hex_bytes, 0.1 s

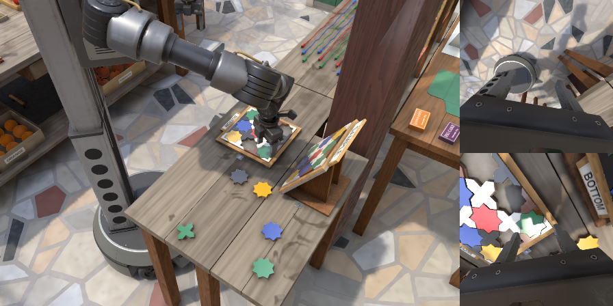R 127 1020 929, 0 100 0, 51 0 -86, 67. L -168 896 1512, 0 100 -1, 99 0 -11, 80. Base. Camera 1879, 0 75 66, 100 0 0

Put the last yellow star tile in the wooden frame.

7618F27D77EB82190756B800800800800800800468800800800
